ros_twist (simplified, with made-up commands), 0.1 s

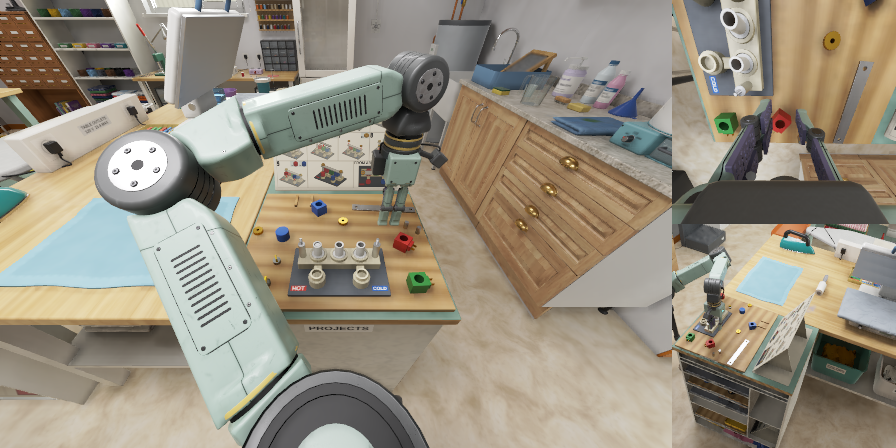R 617 -114 118, -1 1 -100, 100 0 -1, 31. Base. Head 0 43. Camera 239 0 434, 73 0 -68, 0 -100 0

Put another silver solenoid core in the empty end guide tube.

twist: {linear: {x: 0.073, y: -0.190, z: -0.053}, angular: {x: 0.00, y: 0.00, z: 0.00}}
gripper: {position: 0.031}
cmd_vel: {linear: {x: 0.000, y: 0.000}, angular: {z: 0.00}}
head: {pan: 0.00, tilt: 0.00}
